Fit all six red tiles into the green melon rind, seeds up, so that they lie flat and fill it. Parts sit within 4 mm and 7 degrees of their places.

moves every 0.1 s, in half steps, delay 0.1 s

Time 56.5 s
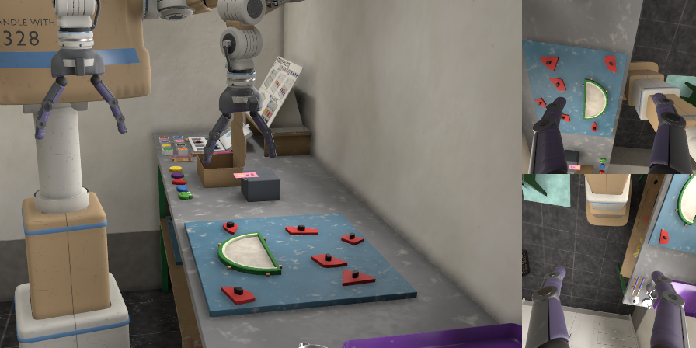C517 R419570540500600500593500537126t500426646i500574647e366488538 L490592582500600500407500463126t500575646i500426647e518501621

hold
hold
hold
R496502503 L496502503e502516502
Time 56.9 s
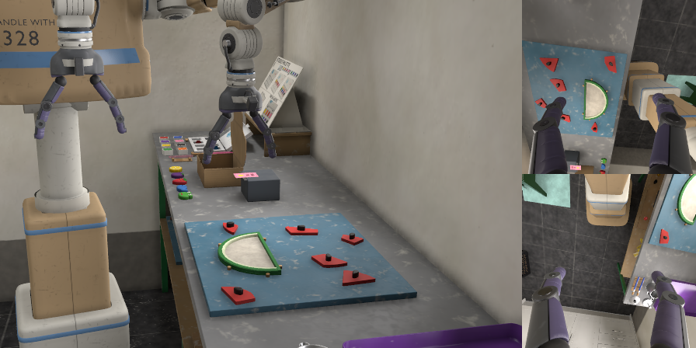C517 R419570540500600500593500537126t500426646i500574647e366488538 L491592582500600500407500463126t500575646i500426647e518501622

R496512503e506528499 L496512503e502534502
R496526503e505546497 L496526503e502550502
R496538501e505554497 L498536500e502560502
R494546501e505558497 L498546500e502566502
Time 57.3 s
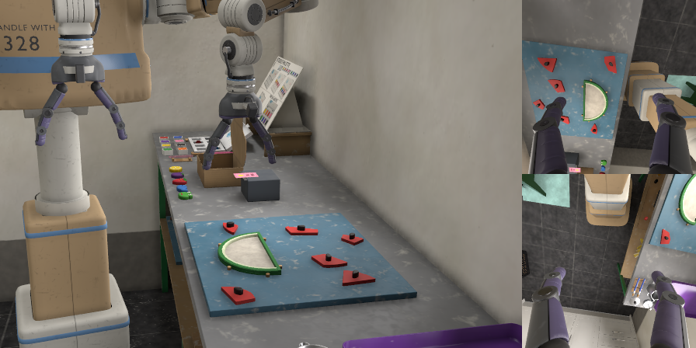C517 R419576541500600500593500537126t500426646i500574647e366496537 L491598583500600500407500463126t500575646i500426647e519510622

R495546503e504554499 L496546503e502562500
R495542503e505546503 L495540503e500558500
R496540503e505544503 L496538501e500556500
R496538503e505542503 L496538503e500552500
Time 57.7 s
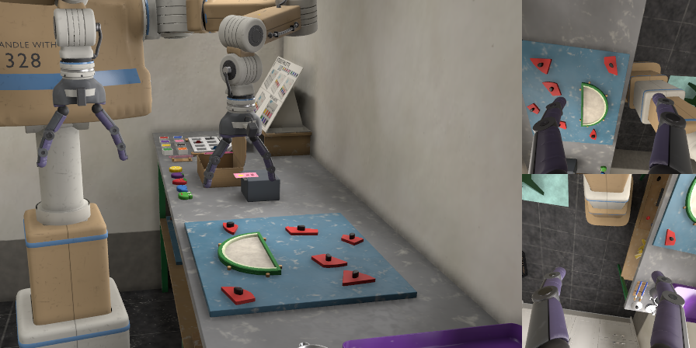C517 R419585541500600500593500537126t500426646i500574647e366506537 L490608583500600500407500463126t500575646i500426647e519523623

R496534501e503538504 L496534503e500548500
R496538501e503540504 L496536503e500548500
R496538501e503542504 L496536501e500544500
R495542503e503546504 L496542501e500548498
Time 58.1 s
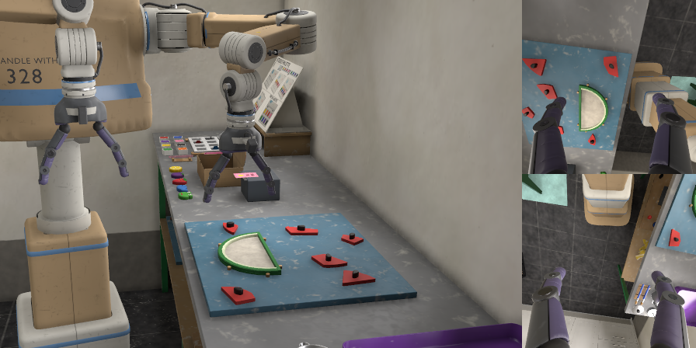C517 R419594540500600500593500537126t500426646i500574647e367515537 L490616583500600500407500463126t500575646i500426647e519533623

R495542503e502546502 L496542501e500548498
R496542503e504546501 L498542502e500546498
R496532501e505538503 L498532500e500536500
R496534501e503538504 L496534501e500536498
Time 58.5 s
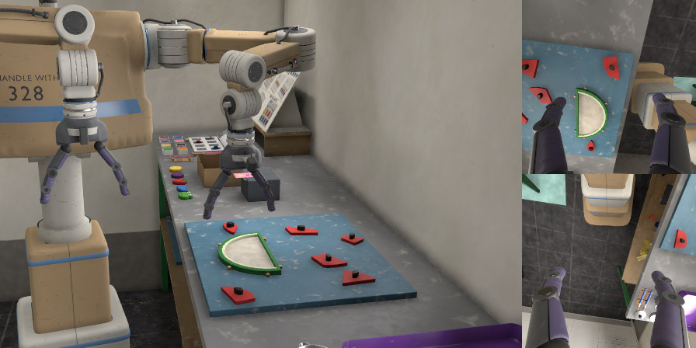C517 R419602541500600500593500537126t500426646i500574647e367523537 L491625583500600500407500463126t500575646i500426647e519542623

R496540501e503544504 L496538501e500542498
R496542503e503546504 L496542503e500546500
R496540503e503546504 L498540502e500546500
R496534503e503540504 L496532501e500544500
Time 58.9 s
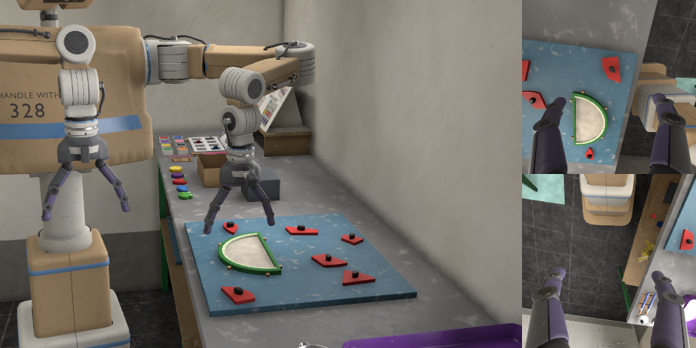C517 R419611541500600500593500537126t500426646i500574647e367533537 L491634583500600500407500463126t500575646i500426647e520551623

R496522503e503530504 L496520501e500532500
R494510501 L496508503
hold
hold
